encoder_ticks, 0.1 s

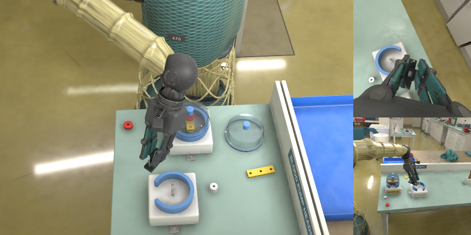R joints 132 14 62 97 102 76 99, 765 64 175, 42 -19 -89, -41 -91 1, 23. Torso joints 438. Camera 1302 242 1065, -59 -13 -80, -21 98 0
3549,2202,2757,3155,3211,2912,3171,23,438

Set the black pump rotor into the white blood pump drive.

3525,2218,2790,3135,3186,2860,3001,0,438
